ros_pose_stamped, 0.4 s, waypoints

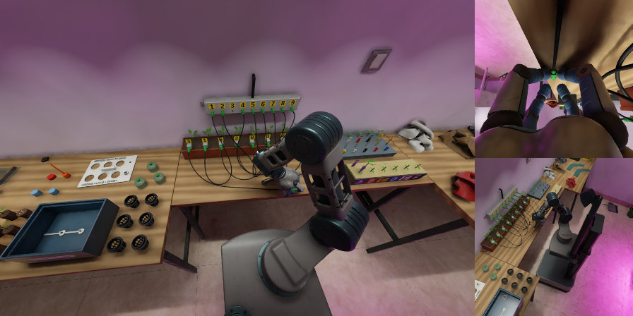R 366 -186 28, -8 -62 -78, 64 -63 44, 25, tips 0 -22 157, 22 0 157, 0 22 158, -22 0 157. Base. Head -8 50. Camera 16 152 724, 64 -9 -77, -14 -99 0
pose: {position: {x: 0.3661, y: -0.1860, z: 0.0281}, orientation: {x: 0.892, y: 0.307, z: -0.149, w: 0.298}}
gripper: {position: 0.0246}
thumb: {thumb_x: 0.0000, thumb_y: -0.0217, thumb_z: 0.1574}
index: {index_x: 0.0223, index_y: 0.0000, index_z: 0.1574}
middle: {middle_x: 0.0000, middle_y: 0.0219, middle_z: 0.1578}
ring: {ring_x: -0.0216, ring_y: 0.0000, ring_z: 0.1575}
base: {forward: 0.0000, left: 0.0000, turn_left: 0.000}
head: {pan: -0.141, tilt: 0.872}

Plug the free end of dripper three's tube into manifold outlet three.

pose: {position: {x: 0.3660, y: -0.1860, z: 0.0282}, orientation: {x: 0.892, y: 0.307, z: -0.149, w: 0.298}}
gripper: {position: 0.0085}
thumb: {thumb_x: 0.0000, thumb_y: -0.0138, thumb_z: 0.1574}
index: {index_x: 0.0145, index_y: 0.0000, index_z: 0.1574}
middle: {middle_x: 0.0000, middle_y: 0.0126, middle_z: 0.1578}
ring: {ring_x: -0.0136, ring_y: 0.0000, ring_z: 0.1575}
